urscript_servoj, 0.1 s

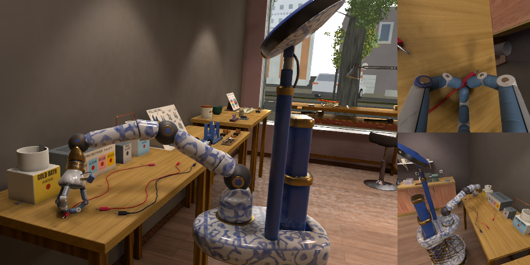R joints 2 54 26 53 10 70 -22, 658 226 864, -1 51 -86, 85 45 26, 10, tips 0 -12 131, 13 7 130, -10 6 131. Torso joints 383. Base. Camera 207 1230 1374, 1 -98 -20, -100 -2 4
servoj([0.0391, 0.9378, 0.4592, 0.9173, 0.1729, 1.2291, -0.3776])
rq_move(237)
set_thumb([0.000, -0.012, 0.131])
set_index([0.013, 0.007, 0.130])
set_middle([-0.010, 0.006, 0.131])
set_torso([0.383])
set_base([0.000, 0.000, 0.0000])

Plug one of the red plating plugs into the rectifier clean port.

servoj([0.0377, 0.9434, 0.4595, 0.9121, 0.1723, 1.2278, -0.3794])
rq_move(244)
set_thumb([0.000, -0.011, 0.130])
set_index([0.011, 0.006, 0.130])
set_middle([-0.009, 0.005, 0.130])
set_base([0.000, 0.000, -0.0001])
